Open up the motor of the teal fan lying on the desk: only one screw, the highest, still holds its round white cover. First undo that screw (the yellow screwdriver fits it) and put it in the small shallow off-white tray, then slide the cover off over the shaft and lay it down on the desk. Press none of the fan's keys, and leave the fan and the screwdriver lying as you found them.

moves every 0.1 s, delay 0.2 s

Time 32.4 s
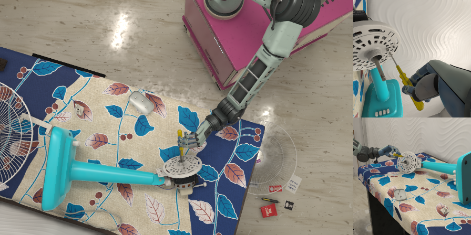C584 R508797257405531491489442419007t519534603i515557608m503550606r489544601l485530577e592733358

R498493498503516465500
R497494499504516465500
R497495500504515465500
R496495500504516465500
R496497500504516465500
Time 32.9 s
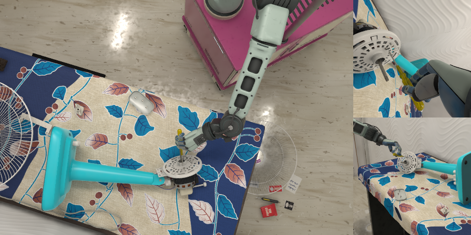C584 R507796258446582519436474428007t519534603i515557608m503550606r489544601l485530577e575724364

R495498500504516464500
R495499501504516464500
R495500502504517464500
R495500502504517464500
R495501502504517464500
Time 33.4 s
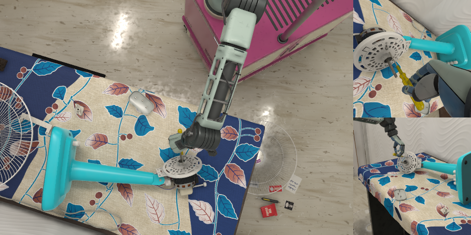C584 R508796258515594532419530450007t519534603i515557608m503550606r489544601l485530577e553727358

R495502502504517464500
R495503503505517464500
R497504503505516464500
R498504503505516464500
R497505504505517464500
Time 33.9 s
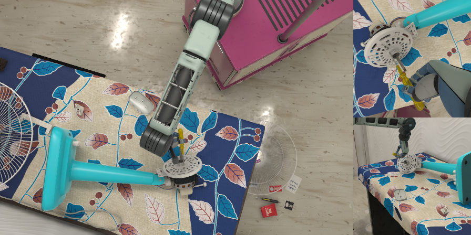C584 R507795258577559524446581476007t519534603i515557608m503550606r489544601l485530577e530737351

R498505504505517464500
R499505504505516465500
R500505503505514470500
R501505502504511476500
R501504501503508483500
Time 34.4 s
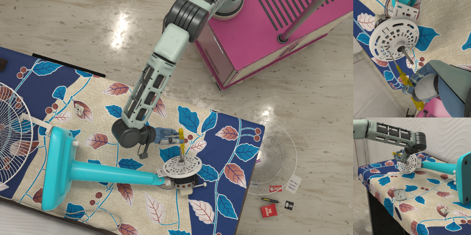C584 R506794259600503502497599490007t519534603i515557608m503550606r489544601l485530577e511745352

R500502501502505489500
hold
hold
R501500501500500500500
hold
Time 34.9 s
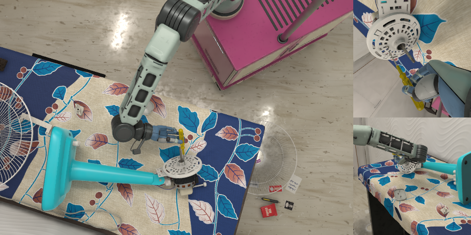C584 R506795258596475489524597494007t519534603i515557608m503550606r489544601l485530577e505747353

hold
R499501497
R498502495
R499503494
R500501495
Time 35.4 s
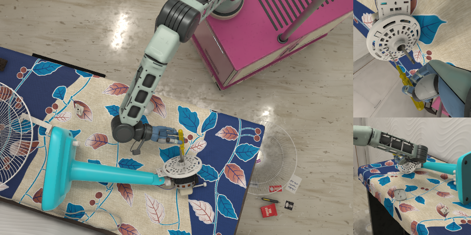C584 R506796257596475489524597494007t519534603i515557608m503550606r489544601l485530577e504748353

R501500496
R501500497
R501501498
hold
hold
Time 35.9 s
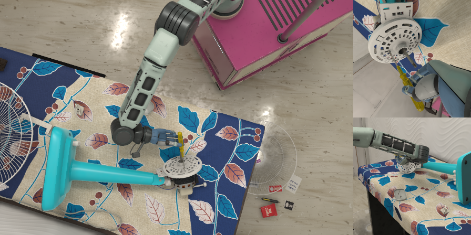C584 R505797255596475489524597494007t519534604i515557607m503550606r489544601l485530577e504751351

R501500500
R501499502
R501498502
hold
R500498500
R500499498
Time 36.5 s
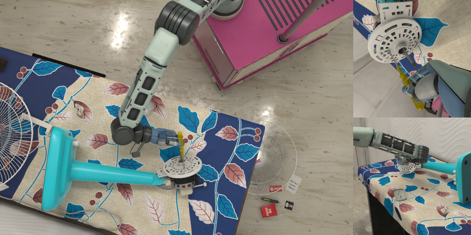C584 R505797256596475489524597494007t519534603i515557608m503550606r489544601l485530577e504750351

R501500498
R502501498
hold
hold
R501500498
hold
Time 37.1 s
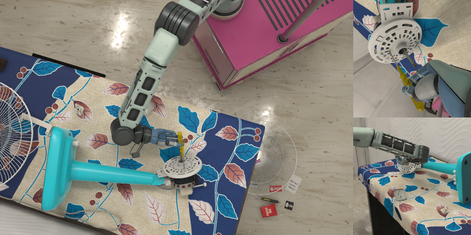C584 R505796255596475489524597494007t519534604i515557607m503550606r489544601l485530577e504751351

hold
R501500500
R501499502
R501498502
hold
R500498500
R501499498
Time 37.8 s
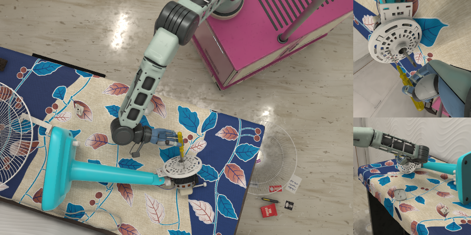C584 R505796256596475489524597494007t519534603i515557608m503550606r489544601l485530577e504750351

R501500498
R501501498l500499497
hold
Rl500499497
Rl500499496
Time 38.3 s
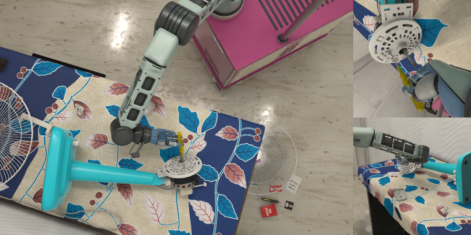C584 R505796255596475489524597494007t519534604i515557607m503550606r489544601l485530576e504751351

Ri501488497
hold
R502499497499498504500
R502498497499496509500
R502497497499495513500
R502496498498493516500
